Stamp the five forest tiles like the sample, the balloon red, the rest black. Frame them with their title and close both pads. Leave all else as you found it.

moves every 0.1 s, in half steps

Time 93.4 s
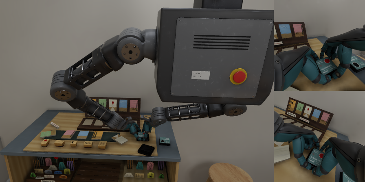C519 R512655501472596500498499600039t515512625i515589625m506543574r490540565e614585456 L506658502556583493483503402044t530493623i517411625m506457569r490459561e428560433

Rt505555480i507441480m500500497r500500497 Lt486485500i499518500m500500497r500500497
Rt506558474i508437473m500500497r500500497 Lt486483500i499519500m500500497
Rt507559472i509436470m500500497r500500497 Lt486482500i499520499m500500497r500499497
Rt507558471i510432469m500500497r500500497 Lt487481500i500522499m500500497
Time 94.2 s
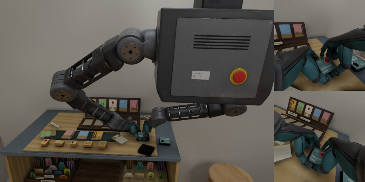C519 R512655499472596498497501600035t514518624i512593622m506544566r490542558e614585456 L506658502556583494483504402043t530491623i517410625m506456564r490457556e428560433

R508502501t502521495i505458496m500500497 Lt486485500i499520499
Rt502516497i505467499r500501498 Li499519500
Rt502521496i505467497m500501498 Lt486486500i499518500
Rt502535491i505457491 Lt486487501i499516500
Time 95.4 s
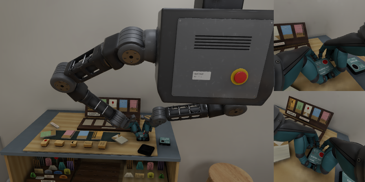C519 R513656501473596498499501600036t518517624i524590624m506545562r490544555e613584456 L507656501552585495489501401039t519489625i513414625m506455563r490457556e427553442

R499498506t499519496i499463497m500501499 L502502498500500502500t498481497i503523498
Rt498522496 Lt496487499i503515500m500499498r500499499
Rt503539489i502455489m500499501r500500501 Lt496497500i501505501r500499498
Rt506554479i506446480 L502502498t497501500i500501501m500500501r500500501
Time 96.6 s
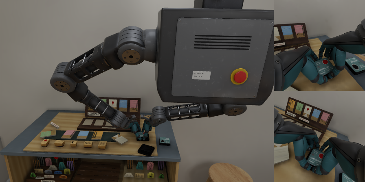C519 R512655501472596500498500600039t515512624i516586625m506545563r490544556e613584457 L508656501552585495489502401040t518490625i514413625m506456566r490458558e427553442

Rt502533492i502462493 L504520487
Rt505548484i505451485 L506524485
Rt507559474i508441475 L506524485t496496499
Rt508562470i508438471
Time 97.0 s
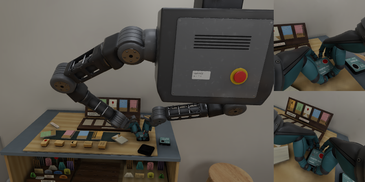C519 R512655501472596500498500600037t514514624i516587624m506546563r490544556e613584457 L508656501552585496489502401040t520489624i515412625m506456566r490458558e427554441

Ri507437470 Lt495496500
Rt508554476i508438476 Lt495497500i500507500
Rt507545483i507442484 Lt495499501i500506501m500501501r500500501
R503496508t506537488i506448489m500500499r500500499 L506526485m500501502r500500502
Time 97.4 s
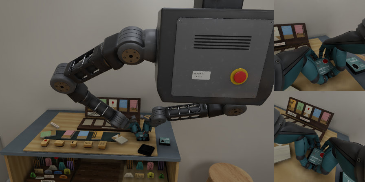C519 R512655500472596499498501600036t514517624i514591622m506546563r490544556e613584456 L508656501552585496489502401040t520489624i516411625m506456566r490458559e427554441

R505494505t505529493i504455494m500500498r500501498 L508530483t495500500i499505500m500501503r500501503
R505494505t504522496i506464498 Lt495498500i499507500m500500503
Rt503516498i504474500m500501498r500501498 Lt494496500i499508500m500500501r500500501
Rt503521497i504476498m500500499r499500500 Lt494497501i499507501m500500499r500500499
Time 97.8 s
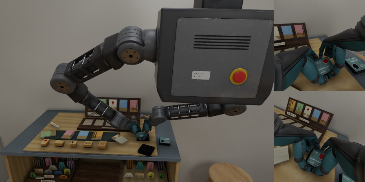C519 R512655502472596499498500600040t515511624i514585625m506546560r490544554e613584457 L508657501552585496489502401040t521489624i517412625m506457569r490459561e427554441

Rt503537491i504465493m500499502r500499501 Lt494498501i499506501
Rt506555479i507447481m500499503r500499502 Lt494499501i499505501m500499500r499500500
R503496495t508564469i509438470 L510532482t494499500i499506500m500500501r500500501
R503494495i509437469 L510534482t494497500i499508500
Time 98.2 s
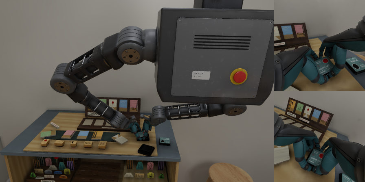C519 R512654501472596499498500600036t515516624i515589624m506545563r490543556e613584457 L507657501552585496489502401040t522490624i517412625m506456569r490459561e427554441

Rt508560470 Lt494496500m500500499r500500499
Rt507552476i509435475
Rt506544482i507440482m500500499 Lt493498501i498507501
Rt505537488i506446488r500501499 Lt493499501i498506501
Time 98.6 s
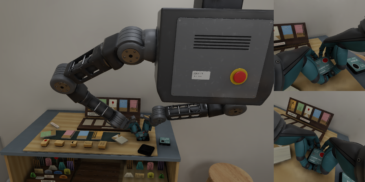C519 R512654500472596498498501600035t515518624i514591623m506545563r490543556e613584457 L507657501552585496489502401040t522489624i517412625m506456568r490459560e427554441

Rt504530492i505454493m500501498r500501498 Lt493500501i498505501m500500501r500500501
R507494505t503522496i504462497m500501497 L511536480t493499500i498506500m500500502r500500502
R507492503t502517497i503472499r500501498 L511538480t493497500i498507500
R504494497t501519497i501478498m500500499r500501500 Lt493496500i498508501m500500499r500499500
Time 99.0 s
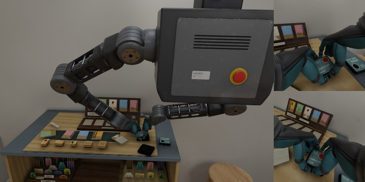C519 R512653502472596499498500600040t515510624i515585625m506546560r490544554e614584457 L508657501552585496488502401041t523490624i517413625m506456570r490459562e427555441

R505498495t503532493i503469495m500499502r500500501 Lt493497500i498506501
Rt505550483i506452485m500499504r500499502 Lt493498501m500500499r500500499
Rt508563470i510438472 Li498505500m500500501
Rt507561472i508440473m500500501 L509536480t494499500i498503500r500501500
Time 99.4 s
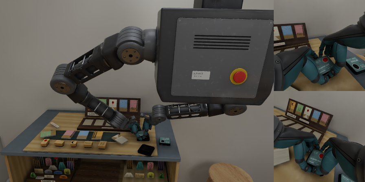C519 R512653501472596499498500600037t515515624i514588624m506545563r490543556e614584457 L508657501553585496489503401041t523490624i517413625m506456569r490459561e427555441

R504498497t506553479i508443479 L508528485t498500500i500501500m500501500r500500501
R505496505t505542486i507447486m500500499 L503516492t500502500i500500501m500500499r500499500
R503494508t504533491i505453491r500501499 L495500497t500505500i500498501r500499500
Rt503526494i505461495 L484482498t499507500i499496500
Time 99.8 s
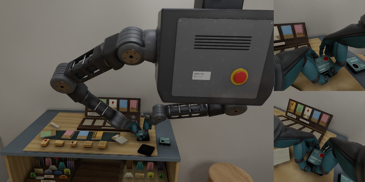C519 R513652501472596499498500600037t516514624i512588624m506545562r490544555e614584457 L507656501552585495488501401045t523492624i518408625m506456568r490458561e427554441

R501498504t501522496i505467497 L463462497499500504500t496509500i498497500m500500503r500501502
Rt500523496i505471498 L445446494499500508500t494506500i497498500m500500504r500501504
Ri504473497r500499501 L444448490499500510500t494503500i498500500m500500505r500501504
Rt500525496 L452458491501500510500t496501500
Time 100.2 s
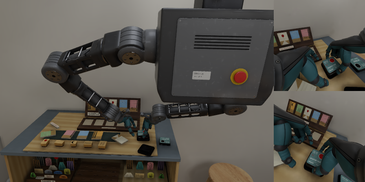C519 R512652502472596499498500600039t515511624i516585625m506545562r490543555e614584457 L497646499547588495488501401052t517499624i516406625m506456573r490459565e421542439

L469472492501500508500t497500500m500500502
L479484495
L492494497i499501500
hold
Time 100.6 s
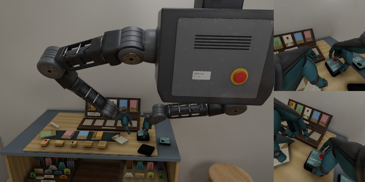C519 R512652501472596499498500600039t515511624i516585625m506545562r490543556e614584457 L493643499545589495488501401052t515499624i515407625m506456574r490459565e419537437

L500500500
Lr500500501
L500500500500500502500
hold
R500494500 L500502500500502500500t500507501i501493501
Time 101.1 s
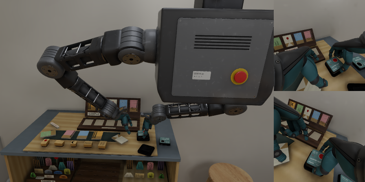C519 R513652501472596499498500600039t515511624i516585625m506545562r490543556e614584457 L493643499544590495488501401052t515499624i515408625m506456574r490459566e419536437

R500482500e505494509 L498502500500508500500
R506470513500500502500e514490516 L496502501500516502500i500495500
R515468534499500506500t503525496i501474497e523486521 L496502503501524506500
R527478563497500508500e531484522 L494502503501530506500
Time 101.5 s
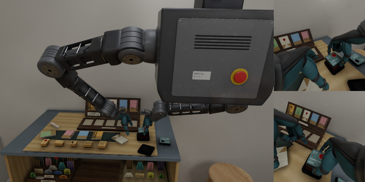C519 R514647504470596499498500600039t515511624i515585625m506545562r490543556e616582460 L492644498542590491478501402061t515506625i515402626m506456574r490459566e419536438

R537490590498500512500e534480525 L496502503501534506500
R542504595498500514500e529482522 L494504501501536508500
R538518583498500512500e518486516 L496504501501538508500e506490527
R527536559499500508500e501496506 L492504499501538508500
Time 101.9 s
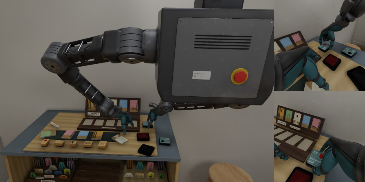C519 R521647522462593498498502600039t516511624i514585625m506545562r490543556e622578464 L491644499534593483454500411061t515506625i515403626m506456574r490459566e420533444

R510550529e485504496 L491506495501538508500
R501550506500500502500 L494502499503538506500
R500538498 L494502499503538506500
R502522500t500525496 L494504499505538505500
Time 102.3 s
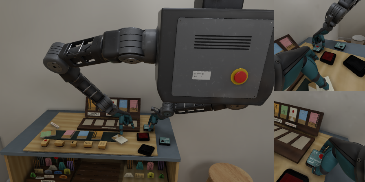C519 R523656526460592498498502600039t516511624i514585625m506545562r490543556e619580463 L489645498523594477432499427061t515506625i515403626m506456574r490459566e421534446

L496504501505538505500
R500506500 L496504499505538505500
L494502499505538505500
L493504497505538505500
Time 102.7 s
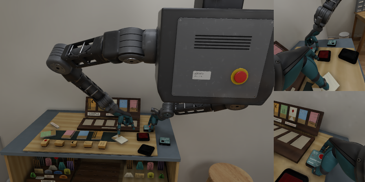C519 R523657526460592498498501600040t516510624i514584625m506545562r490543556e618580463 L487646498513596475414498448061t515506625i515403626m506456574r490459566e423535449

L494504499507538503500
L494502499507538503500
L493502497507538503500
L494502499507538503500
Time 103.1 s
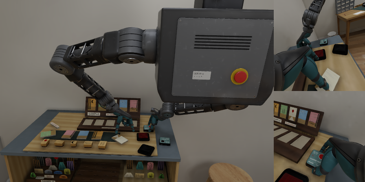C519 R523657526460592499498501600040t516510624i514584625m506545562r490543556e618580463 L486646497504597478404498473061t515506625i515403626m506456574r490459566e425537452

L493504497507538503500
L493504497506538501500e511502521
L493504497506538501500
Rt499526496i503475497 L492502497506538501500
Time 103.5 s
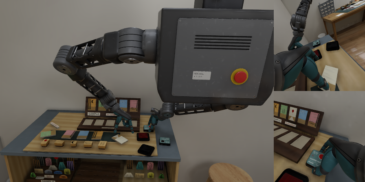C519 R523657526460592499498501600040t516510624i514584625m506545562r490543556e618580463 L484647497497598482400497500061t515506625i515403626m506456574r490459566e427538455

L493502497508538501500
L493502497508538499500
L493504497506538499500
L492504497506538499500
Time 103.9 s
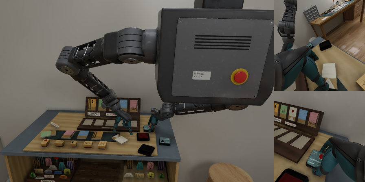C519 R523657526460592499498501600040t515510624i514584625m506545562r490543556e618580463 L483648496494599489404497528061t515506625i515403626m506456574r490459566e428539457

L492504497508538499500
L491504495508538499500e508498513
L493502495506536497500e508498513
L492502499506532497500
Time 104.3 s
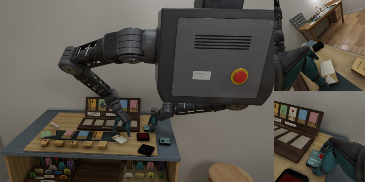C519 R523657526460592499498501600040t514510624i514584625m506545562r490543556e618580463 L481648496493600496415496552061t515506625i515402626m506456574r490459566e430539460

L493502497504526497500
L495502497502520500500
L496502499502514500500
L498502500502510500500
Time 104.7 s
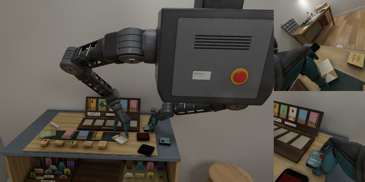C519 R523657526460592499498501600040t514510624i514584625m506545562r490543556e618580463 L480649496494600499424496565061t515506625i515402626m506456574r490459566e431539461

L498500500
L500500500
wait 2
Rt500513499i501487499
Rt499500500i500499500
Rt500498500i500502500
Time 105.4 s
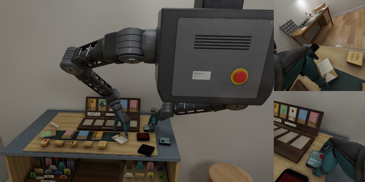C519 R523657526460592499498501600042t514508624i514585625m506545562r490543556e618580463 L480649496494600500425495566061t515506625i515402626m506456574r490459566e431540461

Rt500497500i500505500
Rt500491500i500511500m500499503r500499502
Rt501491500i501512500m500499506r500499505
Rt501494500i501514500m500500507r500499505
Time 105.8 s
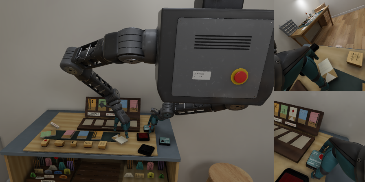C519 R523657526460592499498501600053t515499624i515591626m506544567r490542559e618580463 L480649496494600500425495566061t515506625i515402626m506456574r490459566e431540461

Rt501499500i501512499m500500506r500499506
Rt500502500i500508498m500500506r500499505
Ri500500499m500499505r500499505
R500494500i499495500
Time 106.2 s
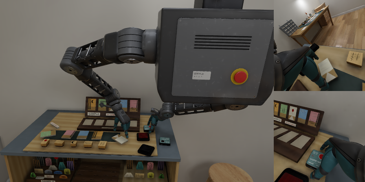C519 R523657526460592498498501600058t515499624i516599625m506544574r490541566e618580463 L480649496494600500425495566061t515506625i515402626m506456574r490459566e431540461

R500480500t500507501i500492502m500500501r500500501
R508460497500498498500t500513501i500486502m500500497r500500497
R521440491499496496500t500499500i500498500m500501500r500499500
R546436481501494490500m500500501r500500501e569478516
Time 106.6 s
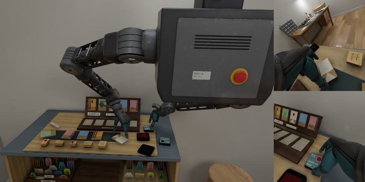C519 R526648524462593497496501600047t515505625i515590626m506544573r490540565e624579464 L480649496494600500425495566061t515506625i515402626m506456574r490459566e431539461

R572446469502490484500e587474514
R589460459501486482500e594472507
R597470456501484480500e595472498
R599474455503484479500e592470493
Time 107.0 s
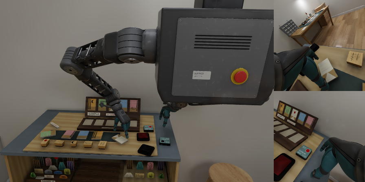C519 R544640516475597496487501599053t515500625i515593625m506544574r490540566e642573465 L480649496494600500425495566061t515506625i515402626m506456574r490459566e431539461

R599476455503484477500e587466489
R598476454503484477500e585464484
R595476456505484479500e580462480
R587478459505486481500e572464480
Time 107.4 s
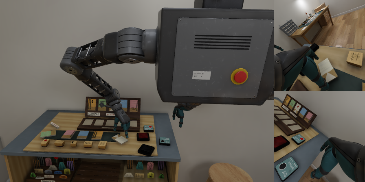C519 R565635507491600498476500597053t515500624i515593625m506544574r490540566e660566462 L480649496494600500425495566061t515506625i515402626m506456574r490459566e431539461

R574480465504488483500
R555484476502492488500
R536492485501494492500
R519496491
